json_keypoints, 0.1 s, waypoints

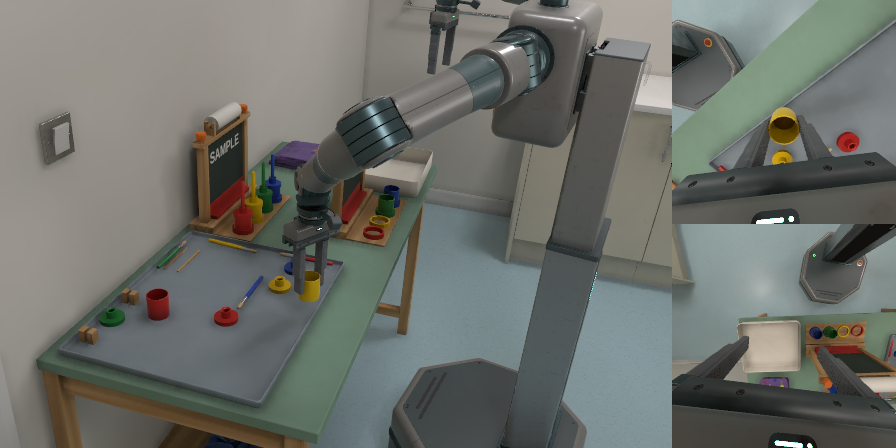R 424 -384 1190, 0 0 -100, 0 100 0, 128. L 396 469 854, 0 1 -100, 33 94 1, 49. Base. Camera -208 1606 1671, 38 -80 -46, -89 -46 6
{"right": {"points": [423.3, -383.0, 1309.6, 423.8, -457.5, 1189.9, 423.9, -309.5, 1189.3]}, "left": {"points": [395.9, 468.3, 974.0, 407.2, 501.7, 854.2, 384.3, 436.4, 853.8]}, "base": [0.0, 0.0, 0.000]}

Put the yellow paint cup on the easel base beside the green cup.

{"right": {"points": [423.1, -383.6, 1310.1, 423.0, -457.6, 1190.1, 423.1, -309.6, 1190.1]}, "left": {"points": [396.4, 408.7, 973.1, 411.0, 438.7, 853.2, 382.1, 378.8, 853.1]}, "base": [-0.2, 0.6, 0.001]}
